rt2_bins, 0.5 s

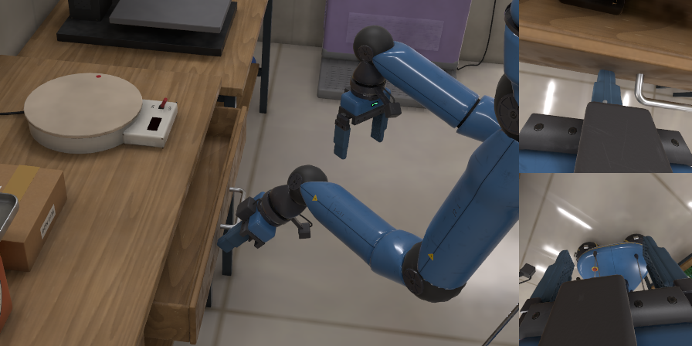R 563 -20 169, 0 0 -100, 0 -100 0, 94. L 590 295 37, 47 47 -75, 71 -70 0, 0. Camera -299 953 1072, 61 -50 -61, -61 -79 4

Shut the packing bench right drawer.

0 128 128 128 128 128 128 0 169 168 128 135 120 128 255
